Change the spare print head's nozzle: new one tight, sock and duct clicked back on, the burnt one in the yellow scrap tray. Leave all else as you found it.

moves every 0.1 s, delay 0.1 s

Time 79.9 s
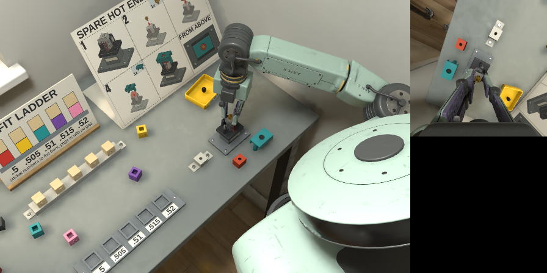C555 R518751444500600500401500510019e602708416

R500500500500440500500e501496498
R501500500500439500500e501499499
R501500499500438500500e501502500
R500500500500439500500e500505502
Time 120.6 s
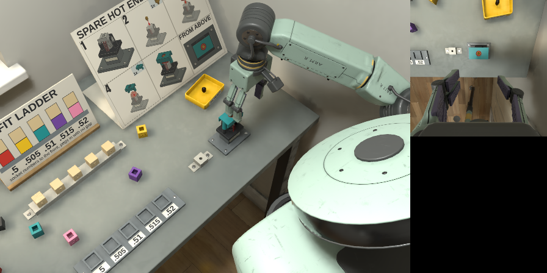C555 R527730437500600500571500570078e607699407

hold
hold
hold
hold
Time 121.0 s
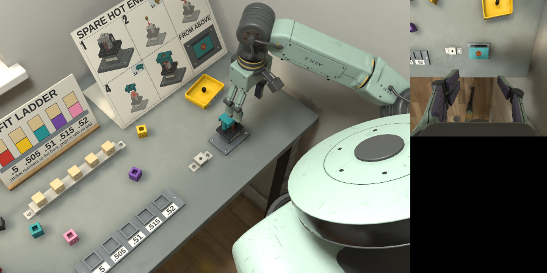C555 R527730437500600500571500570078e607699407

hold
hold
hold
hold
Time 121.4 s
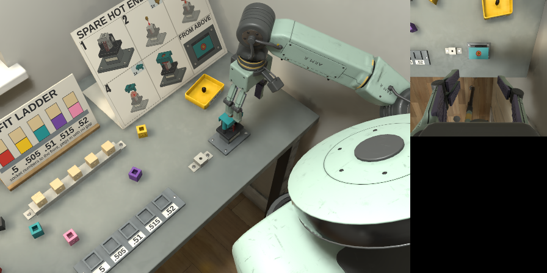C555 R527730437500600500571500570078e607699407

done
